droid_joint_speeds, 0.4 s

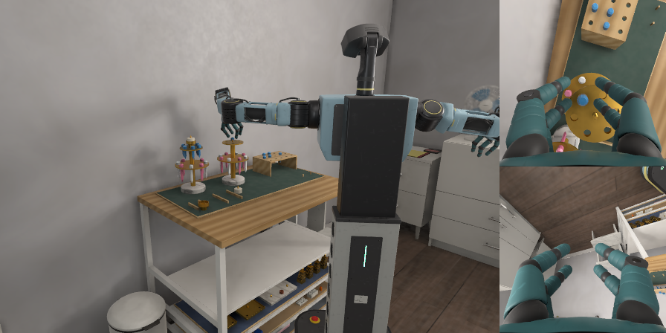R joints -44 78 54 74 -82 82 37, 401 -625 216, 37 18 -91, -45 90 0, 34, tips 18 -25 131, 19 25 131, -19 25 131, -19 -25 131. L joints 86 78 -77 67 100 -81 50, 517 545 258, 32 -18 -93, -48 -88 0, 34, tips 19 25 131, 19 -25 131, -19 -25 131, -19 25 131. Torso joints 735. Base. Camera -1276 296 606, 96 9 -28, 9 -100 0

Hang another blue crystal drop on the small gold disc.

[-0.02, 0.01, 0.00, -0.01, 0.01, -0.01, 0.00, 0.70, 0.000, 0.000, 0.000, 0.000, 0.000, 0.000, 0.000, 0.000, 0.000, 0.000, 0.000, 0.000, 0.08, -0.37, -0.24, 0.02, -0.27, 0.25, 0.97, 0.70, 0.000, 0.000, 0.000, 0.000, 0.000, 0.000, 0.000, 0.000, 0.000, 0.000, 0.000, 0.000, 0.000, 0.000, 0.000, 0.000]
